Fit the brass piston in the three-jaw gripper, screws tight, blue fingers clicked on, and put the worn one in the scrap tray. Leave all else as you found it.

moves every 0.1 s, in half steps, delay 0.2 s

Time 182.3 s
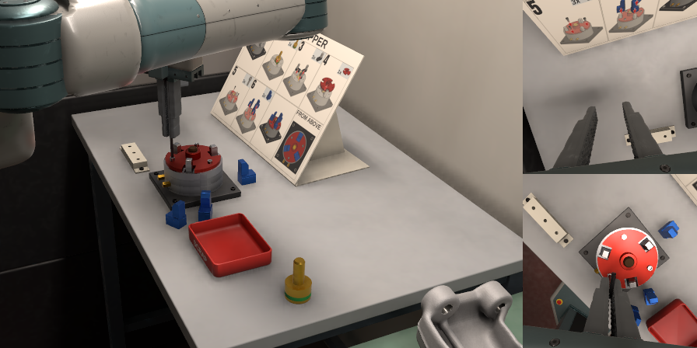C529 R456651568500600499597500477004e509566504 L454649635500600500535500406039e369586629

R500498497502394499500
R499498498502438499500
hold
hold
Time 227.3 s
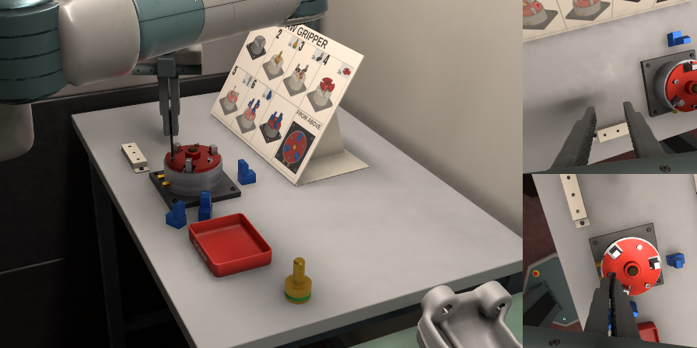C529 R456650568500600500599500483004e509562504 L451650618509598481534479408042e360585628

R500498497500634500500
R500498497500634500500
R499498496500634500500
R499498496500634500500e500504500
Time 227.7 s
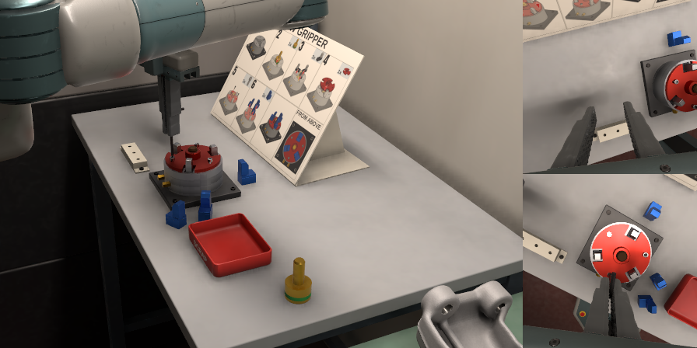C529 R456650568500600500554500416004e509563504 L451650618509598481534479408042e360585628

R499498496502634499500
R500498497502634499500
R500498497500634500500
R498498497500634500500
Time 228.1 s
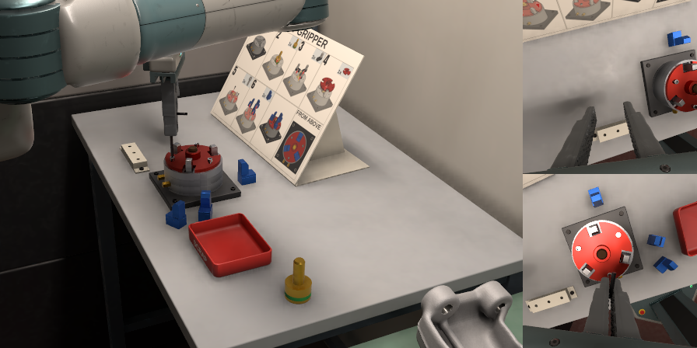C529 R456650568500600500475500403004e509564504 L451650618508598481534479408042e360585628

R498498497500634500500
R498498497502634499500
R499498496500634500500
R499498496500634500500
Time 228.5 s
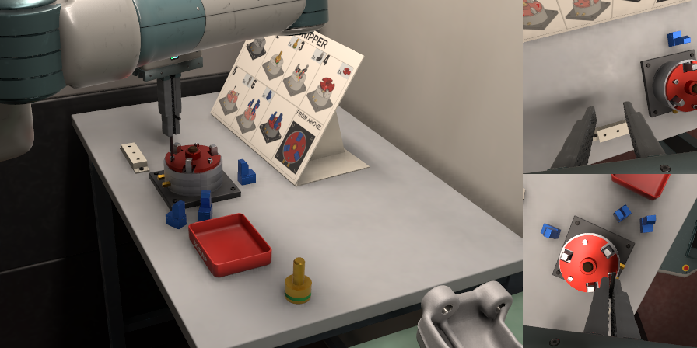C529 R456650568500600500412500453004e509565503 L451650618508598481534479408042e360585628

R500498497500634500500e498506501
R499498498500634500500
R499498498500636500500
R498498497500636500500
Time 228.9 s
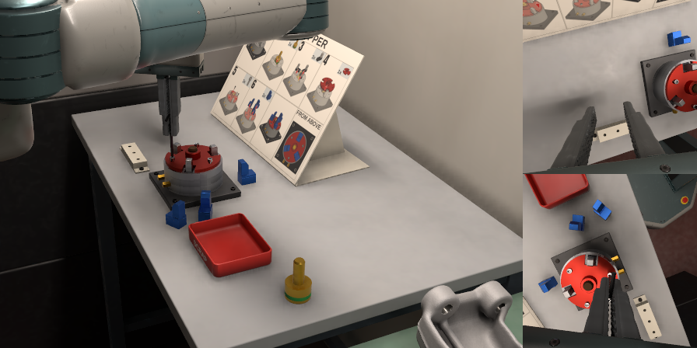C529 R456650568500600500406500534004e510566503 L451650618508598481534480408042e360585628

R499498496499634498500
R500498497499634498500
R499498498499630498500
R499504498500598500500
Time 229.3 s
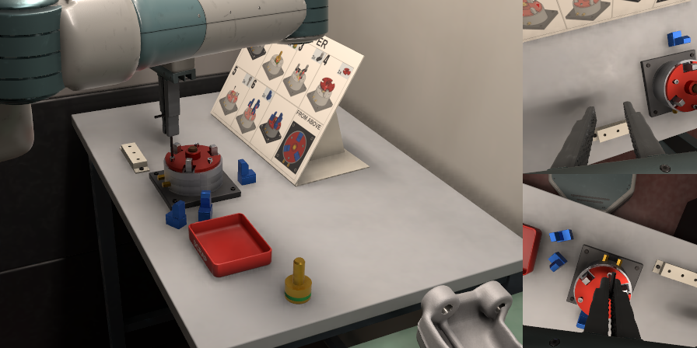C529 R456650568500600500462500592004e510568503 L451650618509598481534480408042e360585628

R498510497500550500500
R499510496500480500500
R499504496502420499500
R500500497502382499500
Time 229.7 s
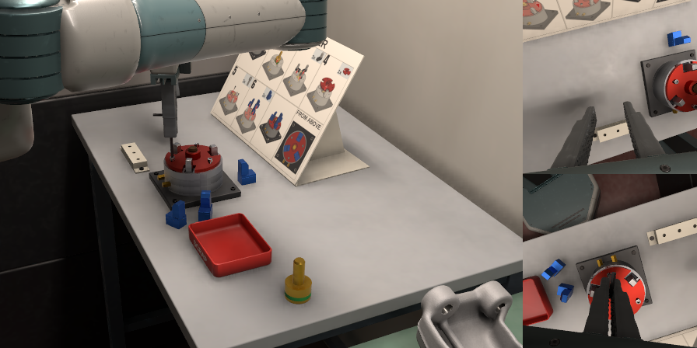C529 R456651568500600499498501600004e509571503 L451650618509598481534480408042e360585628

R500498497500368500500
R500498497500364500500
R500498497501364502500
R500498497501364502500
